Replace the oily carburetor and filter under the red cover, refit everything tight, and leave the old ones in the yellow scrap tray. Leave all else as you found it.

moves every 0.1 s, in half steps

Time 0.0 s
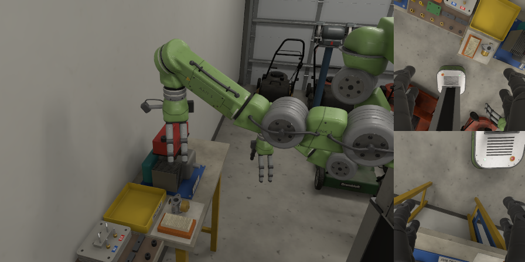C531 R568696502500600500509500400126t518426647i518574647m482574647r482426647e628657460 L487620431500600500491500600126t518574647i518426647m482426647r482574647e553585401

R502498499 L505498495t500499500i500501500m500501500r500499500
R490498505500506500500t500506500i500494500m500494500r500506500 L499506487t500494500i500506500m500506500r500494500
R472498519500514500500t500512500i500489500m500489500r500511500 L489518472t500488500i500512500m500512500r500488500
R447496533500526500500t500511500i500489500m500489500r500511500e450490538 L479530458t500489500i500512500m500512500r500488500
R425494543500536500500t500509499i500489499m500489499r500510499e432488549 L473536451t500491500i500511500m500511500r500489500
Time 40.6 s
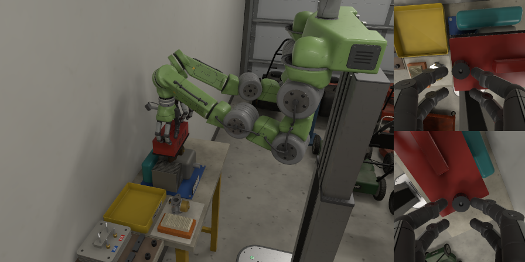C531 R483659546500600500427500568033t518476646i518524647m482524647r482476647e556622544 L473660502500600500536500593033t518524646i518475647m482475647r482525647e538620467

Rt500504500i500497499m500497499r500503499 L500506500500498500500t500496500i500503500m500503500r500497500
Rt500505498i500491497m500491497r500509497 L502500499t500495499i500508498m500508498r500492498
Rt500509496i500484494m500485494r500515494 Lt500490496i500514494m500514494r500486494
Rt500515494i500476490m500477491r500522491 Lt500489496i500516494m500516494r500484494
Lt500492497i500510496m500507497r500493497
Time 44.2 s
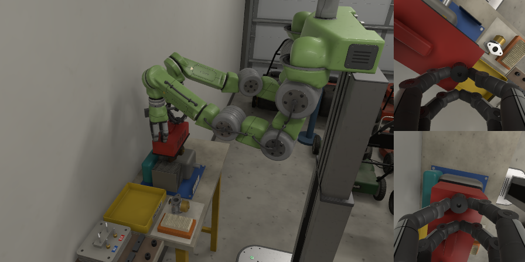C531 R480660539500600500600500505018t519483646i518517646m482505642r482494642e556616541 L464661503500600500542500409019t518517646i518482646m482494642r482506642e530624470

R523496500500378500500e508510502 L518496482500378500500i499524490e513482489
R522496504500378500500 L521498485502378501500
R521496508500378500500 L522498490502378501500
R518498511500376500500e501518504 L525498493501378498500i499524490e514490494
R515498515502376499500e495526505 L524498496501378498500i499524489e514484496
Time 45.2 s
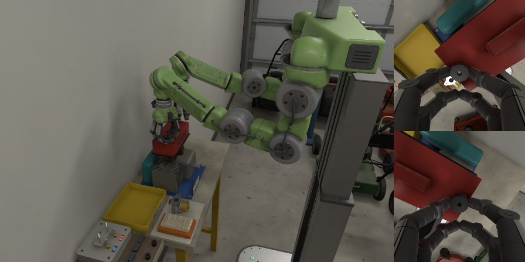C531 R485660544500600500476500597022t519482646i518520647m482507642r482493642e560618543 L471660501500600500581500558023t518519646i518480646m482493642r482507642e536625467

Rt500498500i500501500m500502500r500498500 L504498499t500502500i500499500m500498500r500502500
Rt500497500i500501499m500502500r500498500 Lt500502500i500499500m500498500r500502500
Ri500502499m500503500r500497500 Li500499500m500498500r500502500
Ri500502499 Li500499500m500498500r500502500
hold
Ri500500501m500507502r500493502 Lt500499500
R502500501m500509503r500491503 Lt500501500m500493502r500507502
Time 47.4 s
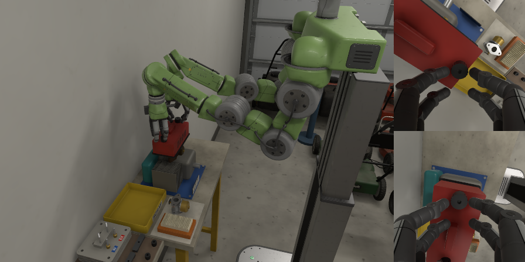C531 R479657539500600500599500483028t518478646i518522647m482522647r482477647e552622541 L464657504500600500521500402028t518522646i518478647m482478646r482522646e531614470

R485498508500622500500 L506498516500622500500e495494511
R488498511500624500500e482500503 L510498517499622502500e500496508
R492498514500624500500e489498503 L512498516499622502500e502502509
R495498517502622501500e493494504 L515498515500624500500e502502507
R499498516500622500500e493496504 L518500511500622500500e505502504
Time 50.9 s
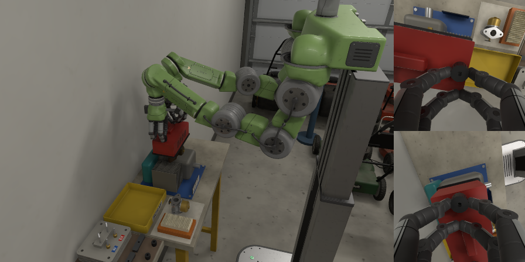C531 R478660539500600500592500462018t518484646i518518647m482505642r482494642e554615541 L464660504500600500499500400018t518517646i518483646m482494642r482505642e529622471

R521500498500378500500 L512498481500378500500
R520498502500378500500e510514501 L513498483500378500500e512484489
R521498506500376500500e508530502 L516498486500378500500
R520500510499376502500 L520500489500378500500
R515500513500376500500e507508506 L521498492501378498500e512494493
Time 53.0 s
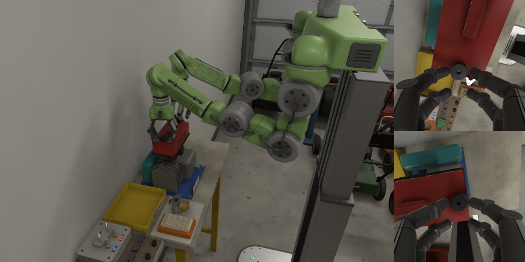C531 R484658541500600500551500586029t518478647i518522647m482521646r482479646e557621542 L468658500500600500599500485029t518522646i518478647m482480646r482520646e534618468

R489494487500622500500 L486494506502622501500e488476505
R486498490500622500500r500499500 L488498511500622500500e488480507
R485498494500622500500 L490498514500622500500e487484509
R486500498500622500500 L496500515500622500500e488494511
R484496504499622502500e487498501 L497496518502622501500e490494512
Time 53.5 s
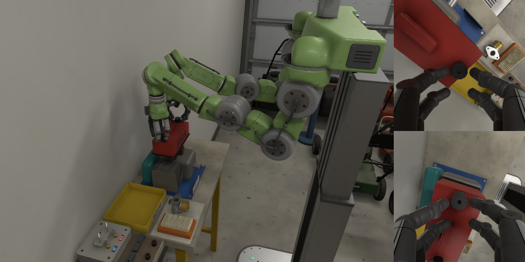C531 R480657539500600500600500494029t518478647i518522647m482522647r482478646e552622541 L465657503500600500532500405029t518522646i518478647m482478646r482522646e531614469

R486500506499622502500e491494502 L503498518500622500500e493498510
R487498509500624500500e491492502 L507498519500624500500e495498511
R490498512500624500500e488494505 L512500518500624500500e500498508
R494498515500622500500e491496504 L513498514502622501500e502500507
R497500518500622500500e495498505 L516498511500622500500e505504504
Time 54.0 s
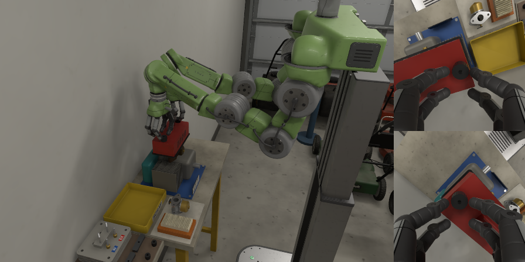C531 R476657542500600500541500409029t518478647i518522647m482522647r482478646e549620542 L466657508501600500431500428029t518522646i518478647m482478646r482522646e531613471

R499498518500624500500e496498505 L519498507499622502500e508506502
R503498518500624500500 L522500504500622500500e510506501
R508498517500622500500 L523500500500622500500
R512498516499622502500 L521498498500624500500
R515498513499622502500e517478507 L519498493500622500500e507510496
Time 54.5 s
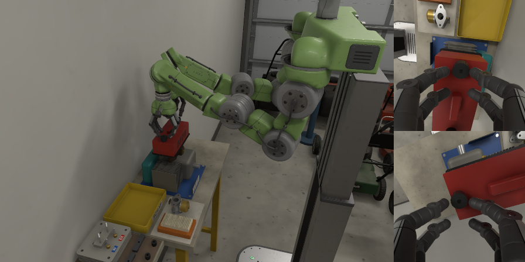C531 R476657546500600500437500422029t518478647i518522647m482522647r482478646e549622544 L470657509500600500404500529029t518522646i518478647m482478646r482522646e535613471

R520504510500622500500e516474502 L518502488500622500500e505526495
R519506506500624500500e520482504 L516508486500622500500e506524493
R522510502500624500500e516502501 L513510483500624500500e507518491
R519506499500622500500t500503500i500496500m500497500r500502500e516506501 L507508481500624500500t500498500i500504499m500502500r500498500e505510491
R520510495500622500500t500505500i500494500m500495500r500504500e513518499 L504510480500622500500t500495500i500506499m500504500r500496500e503506490
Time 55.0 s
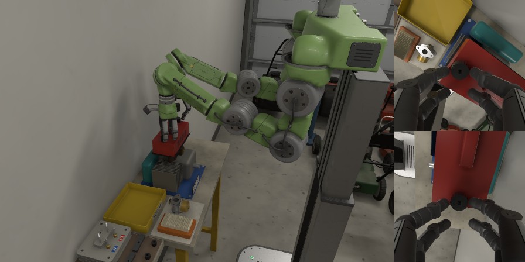C531 R481659548500600500402500520027t518478647i518522647m482522647r482478646e555620544 L473659505500600500482500598028t518522646i518478647m482478646r482521646e538618469

R517506492500616500500t500505500m500495500r500504500e504510499 L501506482500614500500e500508494
R512504493500574500500t500501500i500494500m500495500r500504500e502504499 L501504488500574500500t500495500i500499500m500504500r500496500e497508497
R505500497500522500500i500499499m500495500r500504500 L501500496500522500500t500501500i500499500m500504500r500496500e496504501
R497500503500456500500i500499499r500504500 L502500507500456500500m500504500r500496500
R490500505500406500500t501506498i500492497m500495498r500505498 L504500514500406500500t500496499i500505499m500503499r500497499
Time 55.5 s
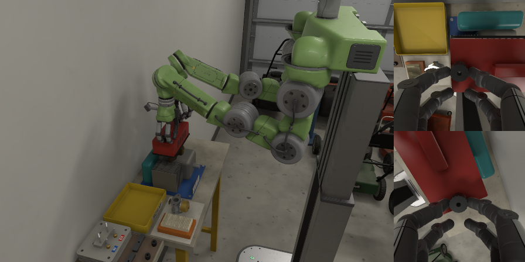C531 R483660547500600500419500558022t518480647i518518647m482514647r482484646e556620544 L473660503500600500523500597024t518519647i518480647m482484646r482515646e538620468

R486500504500382500500t501513495i500482493m500487494r500513494e485488502 L501498517500382500500t500488496i500515495m500511495r500489495e493512509
R483498501500378500500t500518493i500474489m500480490r500520491e483484501 L499498518500378500500t500482493i500523490m500519491r500481491e488500513
R484498498500378500500t500518493i500473488m500482491r500517492e485480500 L494498515500378500500t500482492i500525489m500519491r500481491e486496513
R485498494499378502500t500518493i500473488e484482499 L492498512500378500500t500482492i500525489m500513494r500487494e484494512
R488498490499378502500e486490498 L489498509500378500500
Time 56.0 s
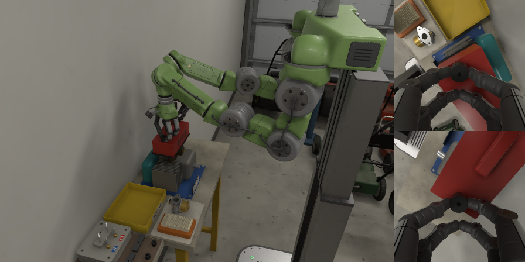C531 R478660548500600500410500457018t519482646i518517646m482505642r482494642e553616544 L472660508500600500426500567019t518517646i518482646m482494642r482505642e536621471

R489498487500376500500 L488498507500376500500
R492498483502376501500 L485498502500376500500
R497498482500378500500 L486498498500376500500
R501498482500378500500 L487496494500376500500
R505498483500378500500e493516494 L488498490500378500500e490478497
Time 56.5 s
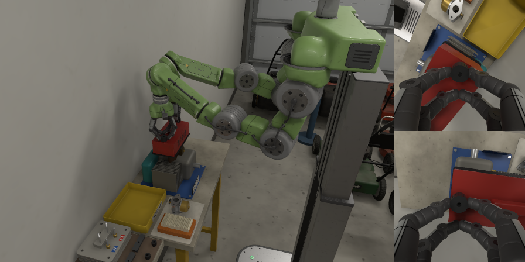C531 R475660543501600500497500400018t519483646i518517647m482505642r482494642e552611543 L467660509500600500406500465019t518517646i518483646m482494642r482505642e530625473

R509498482499378502500 L491498487500378500500
R513498483499378502500 L494498484499376502500
R516498486500376500500 L497498482500376500500
R517498490500376500500e503522497 L499498481500378500500e501482490
R521498493500378500500e503536497 L506498481500378500500
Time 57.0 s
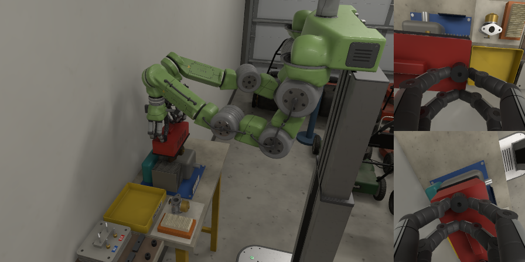C531 R477660540500600500582500443018t519483646i518517647m482505642r482494642e554613541 L464660505500600500478500403019t518517646i518482646m482494642r482505642e529623471

R521498498499378502500t499517493i501472488 L509498482500376500500
R522498502500378500500i502473488 L513498483500378500500
R521498506500376500500i502472487e510512503 L516498486500378500500e513484489
R520498510500376500500i502472487e505528504 L518498488500376500500
R517498513499378502500i502472487 L521498492500376500500
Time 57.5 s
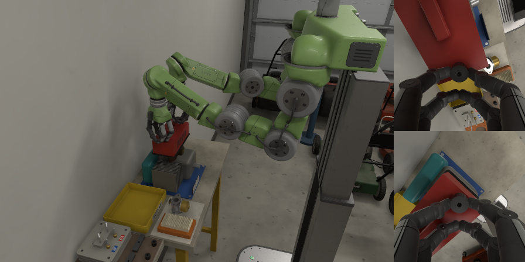C531 R482660540500600500583500556018t518483647i518517647m482505642r482494642e557618541 L466660501500600500583500444019t518517646i518482646m482494642r482505642e532623469

R514498516500378500500i502472487e505510505 L522498496500378500500e515494492
R510498517500376500500i502473487e502508507 L523498500500378500500e516490494
R507498519500378500500i502473487e504498507 L522498502502378501500
R503498518500386500500t500513495i501479492m500491496r500509496e500496506 L521498506502386501500t501487495i499519493m500509496r500491496e502514501
R501498513500426500500t500505499i500493498m500497499r500503499e496500505 L513498506500426500500t500496499i500507498m500503499r500497499e501510502
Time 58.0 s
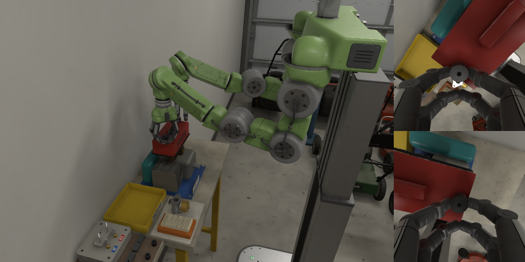C531 R485660544500600500490500600018t518483647i518517647m482505642r482494642e559618543 L471660500500600500589500546019t518517646i518482646m482494642r482506642e536625467

R501498504500470500500t500499500i500501500m500501500r500499500 L508498502500470500500t500501500i500499500m500499500r500501500
Rm500501500r500499500 Lt500501500i500499500m500499500r500501500
R502500501t500499500i500502500m500502500r500498500 Lt500502500i500499500m500498500r500502500
Rt500498500i500502500m500502500r500498500 Lt500502500i500499500m500498500r500502500
Rt500496500i500504500m500507501r500493501 Lt500503500i500497500m500497500r500503500
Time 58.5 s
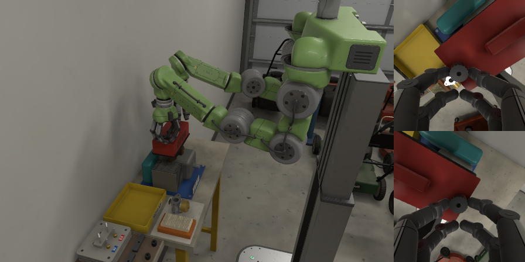C531 R484660545500600500477500597025t518479647i518520647m482508643r482491643e559618543 L471660501500600500582500558025t518520647i518478647m482491643r482508643e536625468

Rt501496499m500511502r500491502
R503496497500514500500t501498500m500511503r500490503 L501496498500514500500t500501500i500499500m500494501r500506501
R503492488500558500500t500501499i500500499m500508502r500492502 L493490496500558500500i500501500m500491503r500509503
R501486482499600502500t500501500m500505502r500495502 L487486494500600500500m500491503r500509503
R499484481502618501500m500503501r500497501 L485484496500620500500t500501500m500493502r500507502
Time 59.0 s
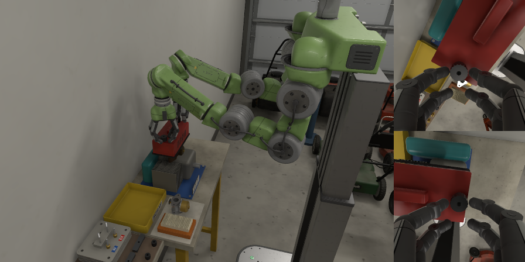C531 R484658542500600500525500597029t518477647i518522646m482520646r482479646e558619542 L469658500500600500599500513028t518521647i518478647m482482645r482518645e535622468

R495486482500622500500 L484486499500622500500m500496501r500505501
R490492485500622500500e483502495 L484490504500622500500m500497501r500503501e491484504
R489498488500622500500m500501500 L486496506500622500500
R488498492500622500500 L488500511500622500500
R485498496500622500500 L492498514500622500500
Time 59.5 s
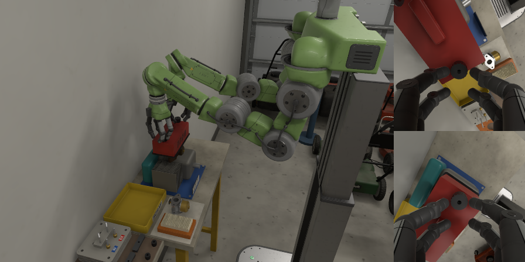C531 R481657539500600500597500522029t518477647i518522646m482522647r482478646e554622541 L465657502500600500557500418029t518522647i518478647m482478647r482522647e532616469

R484498498499622502500 L495498517500622500500e491488510
R485498502499622502500 L499498516500622500500e491496510
R488498507500624500500 L503498518502622501500e495500511
R488496511500624500500e487494502 L507496519502622501500e497498510
R490498512500622500500e491494504 L512500516500624500500e500502508
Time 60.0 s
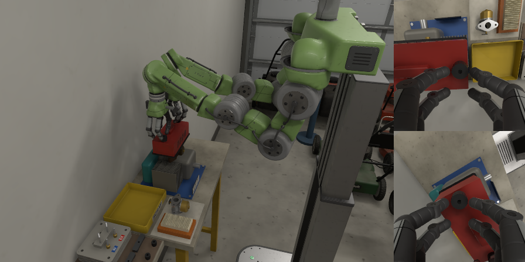C531 R477657540500600500572500431029t518477647i518522646m482522647r482478646e549622541 L465657506500600500464500407029t518522647i518478647m482478647r482522647e531614471

R494500515500622500500e491494504 L515500513499622502500e502504507
R497498518500622500500e493494504 L518498511500622500500e505504504
R501498519500622500500e495494505 L519498507500622500500e508502502
R505498518502624501500e496494505 L520498504500622500500e508504500
R510498517500624500500 L521500500500624500500e511506497
